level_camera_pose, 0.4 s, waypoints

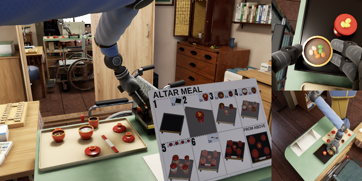R 32 426 1019, 47 86 21, 41 -1 -91, 51, tips 0 -37 176, 15 36 178, -15 37 178. Base. Camera 502, 0 33 95, 100 0 0
R508606505547586521541499409051t500500500i500500500m500500500 B500500500

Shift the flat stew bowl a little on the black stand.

R508607505547586521541500409061t500494500i500506500m500505500
